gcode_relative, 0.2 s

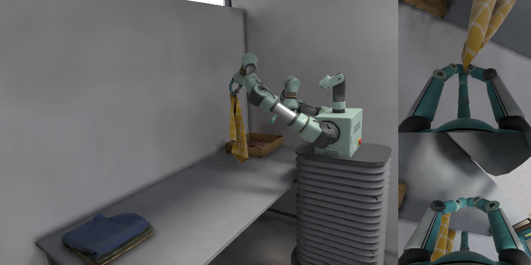R 297 13 1093, 2 21 -98, -15 97 20, 58, tips 0 -3 143, 5 7 144, -86 49 137. L 609 107 1290, 60 -12 -79, -58 62 -53, 0, tips 0 7 148, 6 -7 148, -4 -6 147. Base. Camera -371 1634 1492, 63 -74 -24, -78 -63 -8

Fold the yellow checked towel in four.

T1 G91 G1 X0.0 Y0.0 Z0.0 A0.0 B0.0 C0.0 S42.7
T2 G91 G1 X-3.4 Y6.1 Z8.9 A-1.1 B0.3 C3.1 S54.4
